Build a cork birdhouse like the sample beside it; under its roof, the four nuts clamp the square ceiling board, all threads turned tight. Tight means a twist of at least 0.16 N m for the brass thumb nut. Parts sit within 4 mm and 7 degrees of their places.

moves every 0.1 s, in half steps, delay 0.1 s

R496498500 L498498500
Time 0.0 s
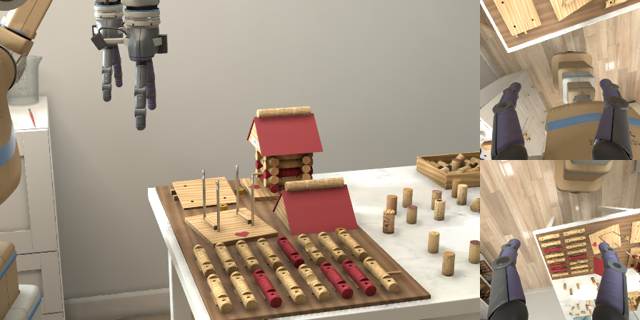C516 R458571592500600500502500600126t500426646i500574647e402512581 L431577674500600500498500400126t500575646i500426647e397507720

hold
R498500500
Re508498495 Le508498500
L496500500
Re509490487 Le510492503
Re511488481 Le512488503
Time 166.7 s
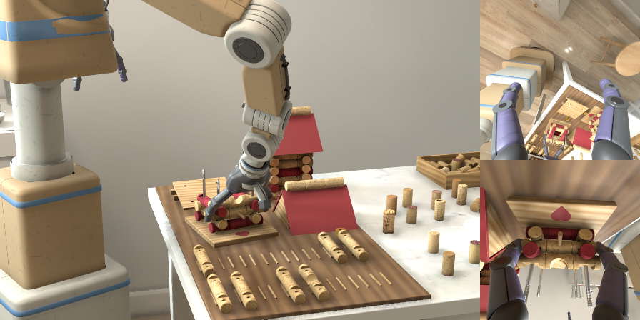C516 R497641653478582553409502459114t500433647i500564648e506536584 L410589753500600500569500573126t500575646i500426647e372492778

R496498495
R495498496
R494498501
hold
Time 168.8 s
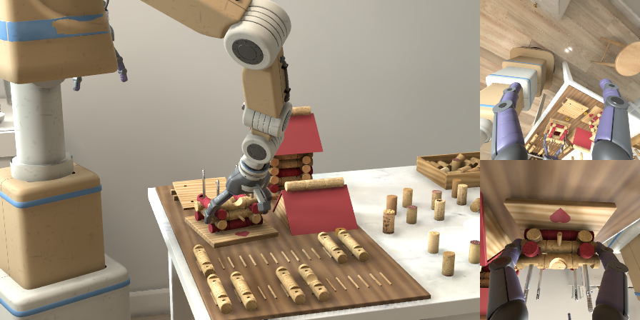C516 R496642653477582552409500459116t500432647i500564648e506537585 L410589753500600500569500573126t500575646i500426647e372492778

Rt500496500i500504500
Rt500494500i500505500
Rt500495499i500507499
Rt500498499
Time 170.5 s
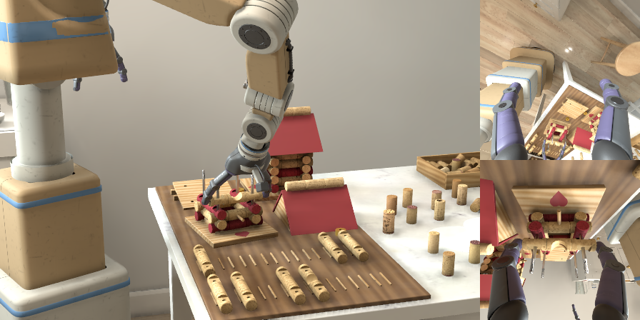C516 R496628652478582553405495468117t500432648i500565649e508527577 L410589753500600500569500573126t500575646i500426647e372492778

R489480474492532517500t500505502i500492502
R486488472492534517500t500504501i500495501
R486494472491534518500i500497500
R487500470488534519500t500494498i500510497
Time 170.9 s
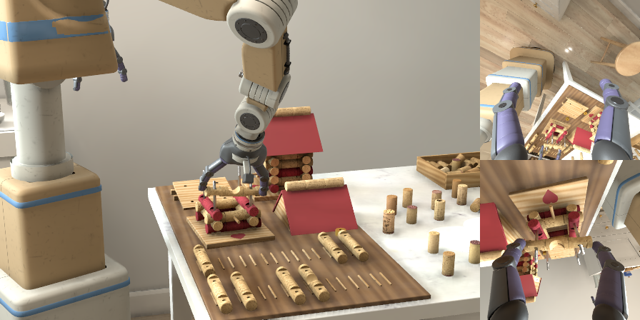C516 R494625646480582554402482492109t500435649i500560650e506526570 L410589753500600500569500573126t500575646i500426647e372492778

R487506470487532518500t500494498
R487508470486532515500t500495498
R487508470485532514500
R484508471484532515500
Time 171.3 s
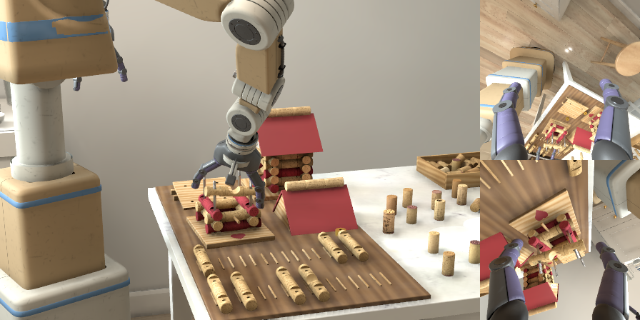C516 R492627640483585550406470519124t500429646i500570647e505526566 L411589753500600500569500573126t500575646i500426647e372492778

R486508472482530517500
R489508472482530517500
R489508472481530516500
R487510470479530514500
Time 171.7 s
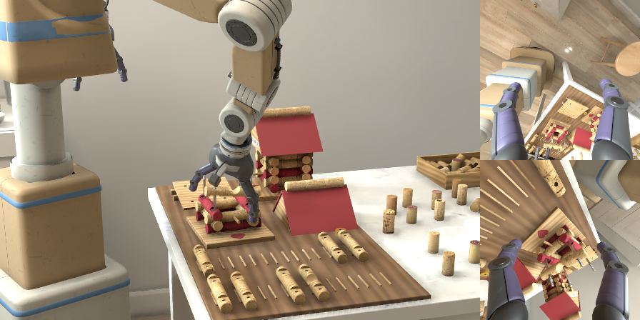C516 R489629634483589543418463543125t500429646i500571647e504526565 L410589753500600500569500573126t500575646i500426647e372492778

R486508472478528513500e508498513
R488508473478528513500
R489508474478526513500
R488508473475526514500
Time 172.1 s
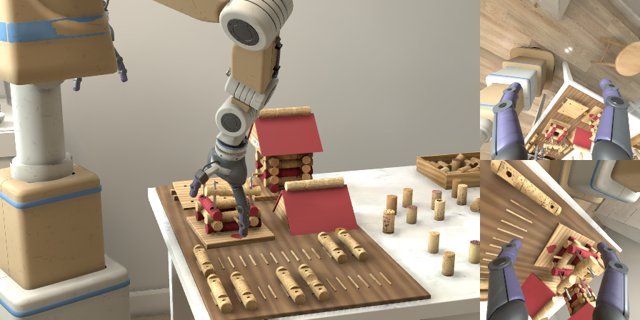C516 R487632628481593532433464565125t500429646i500571647e505526567 L410589753500600500569500573126t500575646i500426647e372492778

R488508473475526514500
R488508473473526512500
R488508473473524512500
R489508474472524514500
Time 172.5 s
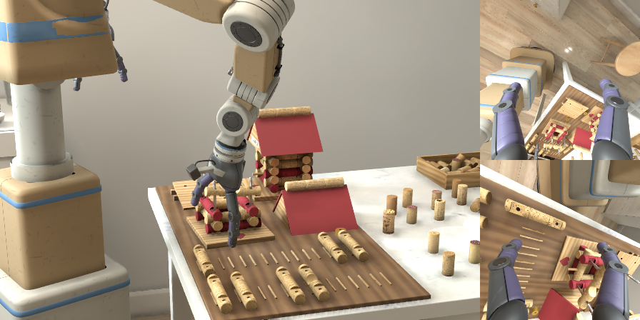C516 R484634622477596518451472583125t500429646i500571647e506528571 L410589753500600500569500573126t500575646i500426647e372492778

R489510474470522513500
R490510473469522512500
R489508472469520512500
R488510476472518511500
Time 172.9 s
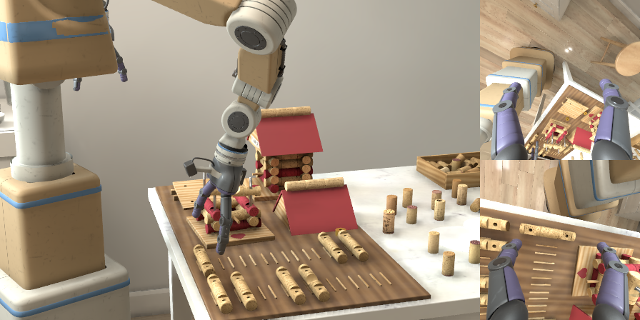C516 R482636616469595502468488594125t500429646i500571647e508530578 L410589753500600500569500573126t500575646i500426647e372492778

R492514484478514509500
R496514492486508505500
R498508496
R497502498497500500500
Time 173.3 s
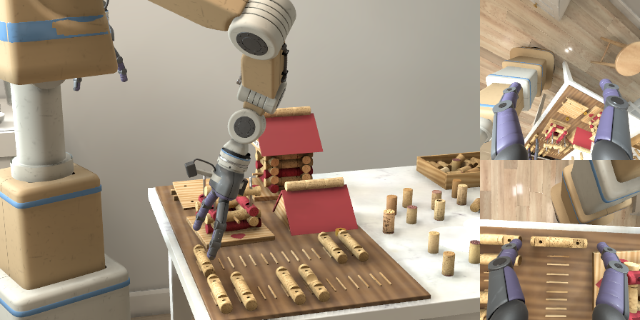C516 R481639613464593492477499597125t500429646i500571647e508533583 L410589753500600500569500573126t500575646i500426647e372492778

hold
hold
hold
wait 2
R500512500
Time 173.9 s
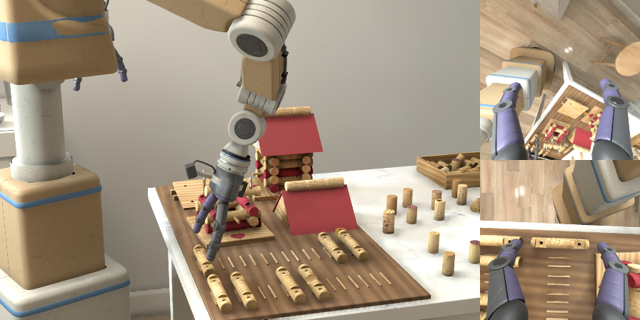C516 R481640612464593491477500597125t500429646i500571647e508533583 L410589753500600500569500573126t500575646i500426647e372492778

R500526500
R498532499
R497532498
R497528500
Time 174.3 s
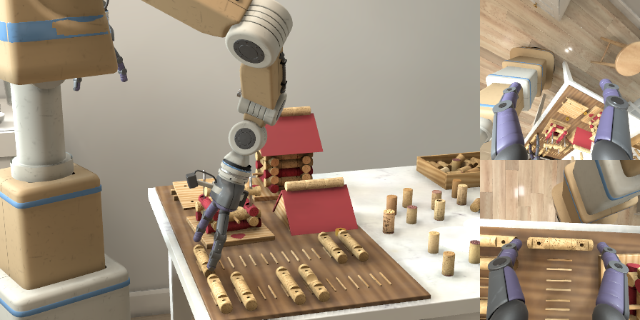C516 R481646613463593491477500597125t500429646i500571647e506538586 L410589753500600500569500573126t500575646i500426647e372492778

R498522499
hold
R498502499
R498498499
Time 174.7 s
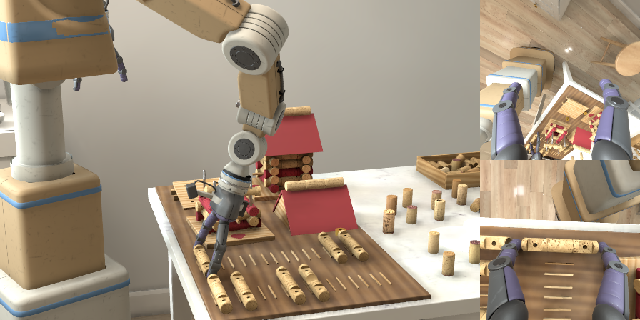C516 R481650613464593491477500597125t500429646i500571647e505540587 L410589753500600500569500573126t500575646i500426647e372492778

hold
Rt500506500i500496500
hold
Ri500496500
Rt500500501i500499500
Rt500512503i500479504
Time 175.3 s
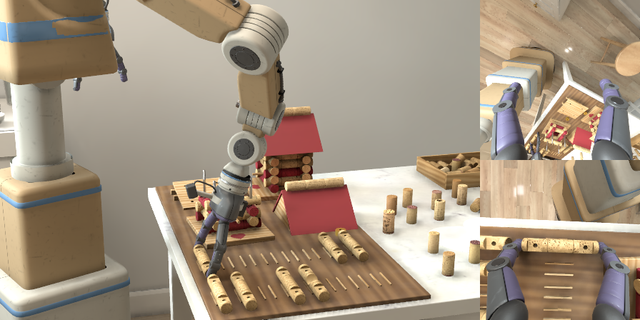C516 R481650613464593491477500597118t500433646i500568647e505540587 L410589753500600500569500573126t500575646i500426647e372492778

Rt500527504i500458503
R498494499t500538501i500443497e504494508
R498474499i500444497
R498450499t500538500i500443496
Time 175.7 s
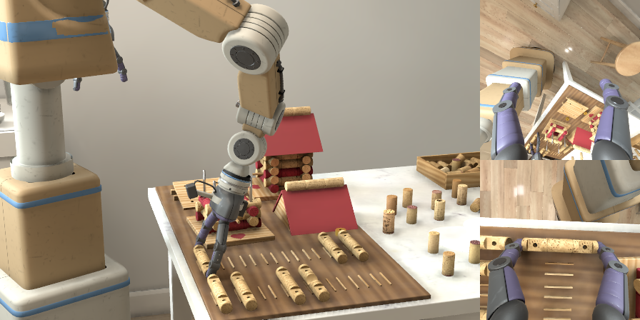C516 R481649612464593491477500597113t500435647i500565648e506538587 L410589753500600500569500573126t500575646i500426647e372492778

R498420499
R498398499
R499390502499504502500
R500398507499510502500
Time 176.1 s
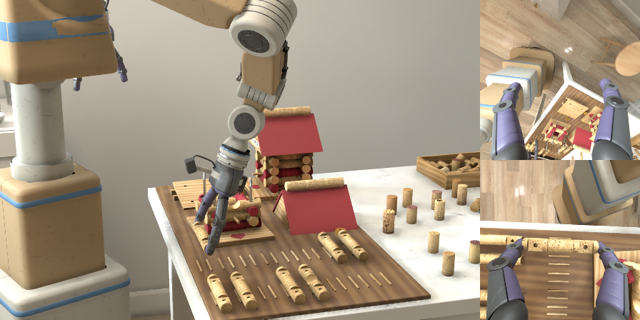C516 R481631613464593492477500597113t500436647i500565647e509527579 L410589753500600500569500573126t500575646i500426647e372492778

R502416517499522502500
R502440527500532503500e505466486
R504462538500538503500e504480498
R506476549500538500500
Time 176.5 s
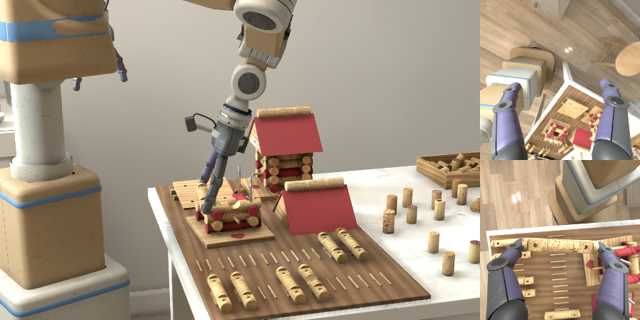C516 R482616617463593498495500600113t500436647i500565647e510519575 L410589753500600500569500573126t500575646i500426647e372492778

R507486555500540500500
R505494556500540500500
R505498556500538500500
R505498556500538500500
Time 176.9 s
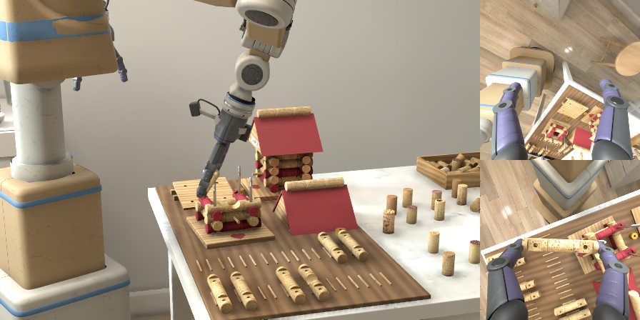C516 R484614629464593509524500597113t500436647i500565647e511521578 L410589753500600500569500573126t500575646i500426647e372492778

R507500555502538501500
R508500556503540500500
R507500555501540498500
R505498556501540498500
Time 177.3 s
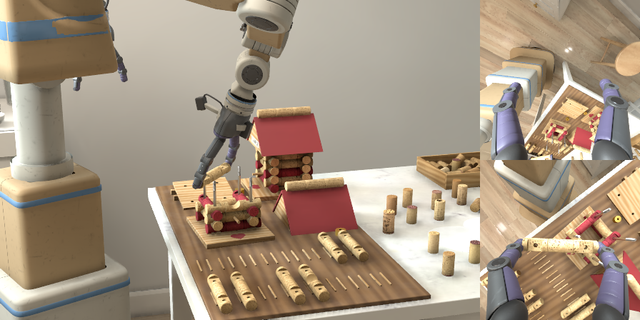C516 R486614642467593519551500586113t500436647i500565647e511523582 L410589753500600500569500573126t500575646i500426647e372492778

R505498556501538498500
R505498556500538500500
R507498555500538500500
R507498555501538498500e500510533
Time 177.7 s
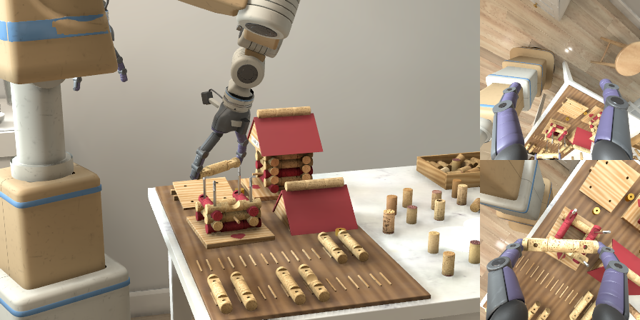C516 R487614654474593527573501568113t500436647i500565647e511526587 L410589753500600500569500573126t500575646i500426647e372492778

R507498555501538498500e501508536
R504498548500534500500
R501498538501528498500
R501498526501518498500
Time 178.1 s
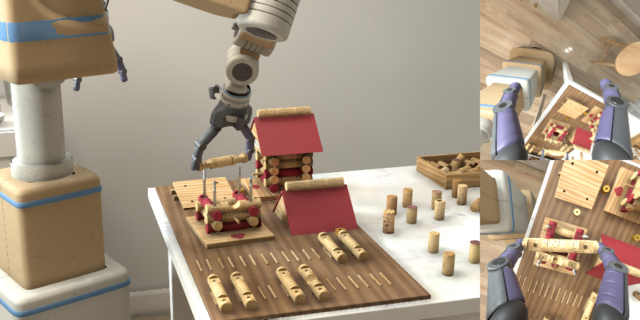C516 R489615666482593533588501547113t500436647i500565647e510528594 L410589753500600500569500573126t500575646i500426647e372492778

R502498511
R499496502500502500500
R498496499
hold
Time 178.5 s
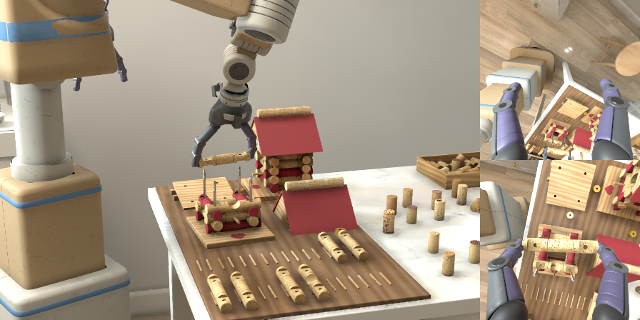C516 R489614668484593534591500541113t500436647i500565647e510529595 L410589753500600500569500573126t500575646i500426647e372492778

hold
hold
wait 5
R498498493500508500500
R498496489501516498500
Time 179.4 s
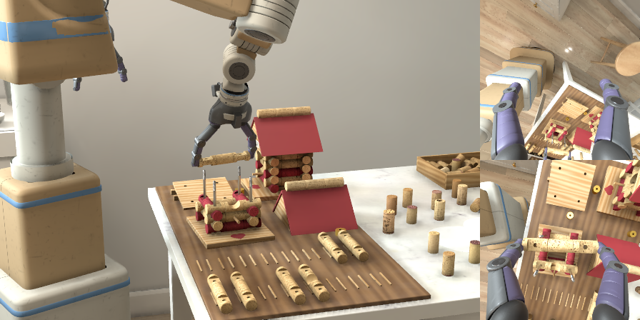C516 R490614668485593534591500541113t500436647i500565647e510529595 L410589753500600500569500573126t500575646i500426647e372492778

R500496490501516498500
R499496492500514500500
R499498494
hold
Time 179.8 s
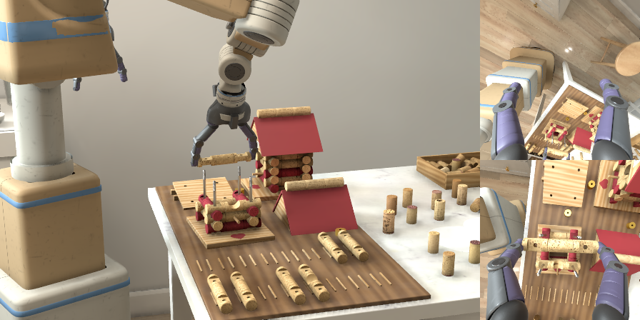C516 R490614667489593535595500531113t500436647i500565647e510530592 L410589753500600500569500573126t500575646i500426647e372492778

hold
hold
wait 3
R494504508
R491510518
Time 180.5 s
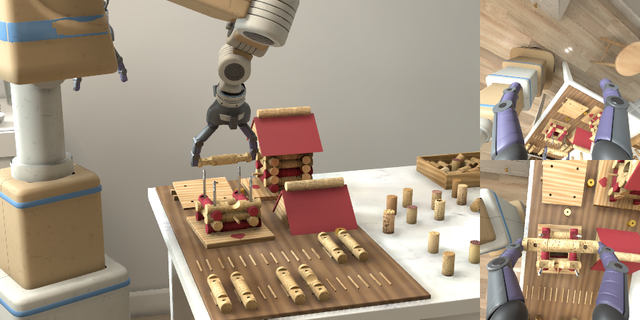C516 R490614667489593535595500531113t500436647i500565647e510530593 L410589753500600500569500573126t500575646i500426647e372492778

R491514518
R494514511
R496514505
R497510500
